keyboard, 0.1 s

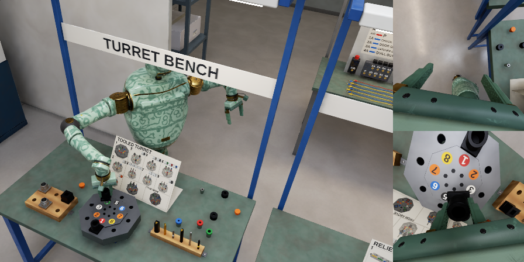R -361 1318 1106, -1 100 0, -95 -1 -32, 41. L 315 1181 1614, 25 94 -21, -67 1 -74, 110. Base. Camera 1511, 4 63 78, 100 -7 0

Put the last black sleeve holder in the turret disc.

R> d23 s1 q2 x10
